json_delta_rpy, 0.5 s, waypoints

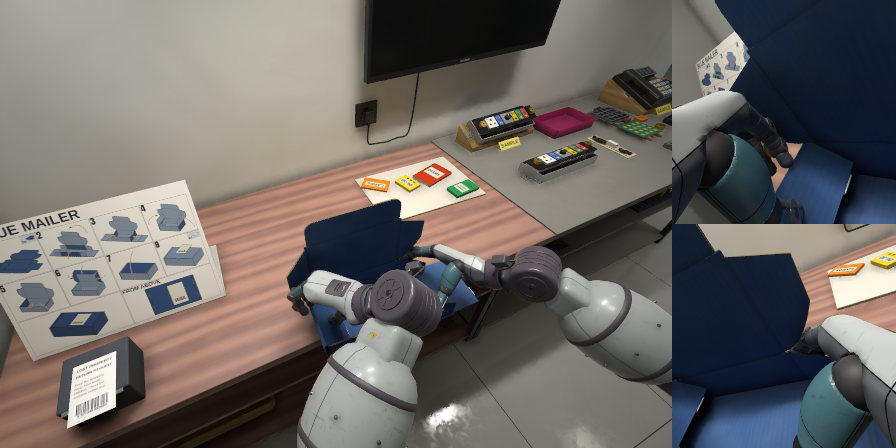R 620 -73 62, 13 80 -58, 97 -21 -7, 119, tips 23 -27 143, 30 141 147, 6 140 149. L 637 146 87, 23 16 -96, -74 -61 -28, 39, tips 22 -27 153, 31 -86 155, 6 -88 155. Base. Camera 276 251 697, 67 -28 -69, -42 -91 -4

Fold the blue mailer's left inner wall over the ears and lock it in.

{"right": {"position": {"x": 0.3, "y": 0.4, "z": -0.5}, "rotation": {"roll": 0.1, "pitch": -0.6, "yaw": 0.5}, "thumb": {"thumb_x": -3.6, "thumb_y": 1.1, "thumb_z": 0.2}, "index": {"index_x": 0.0, "index_y": -2.0, "index_z": 0.9}, "middle": {"middle_x": 0.4, "middle_y": -2.8, "middle_z": 0.1}}, "left": {"position": {"x": 3.6, "y": 3.6, "z": -17.2}, "rotation": {"roll": -0.5, "pitch": 1.5, "yaw": 11.8}, "thumb": {"thumb_x": -0.1, "thumb_y": 0.0, "thumb_z": -0.1}, "index": {"index_x": -0.3, "index_y": -1.0, "index_z": 0.1}, "middle": {"middle_x": -0.1, "middle_y": 0.0, "middle_z": 0.0}}, "base": {"forward": -0.1, "left": 0.3, "turn_left": 0.0}}
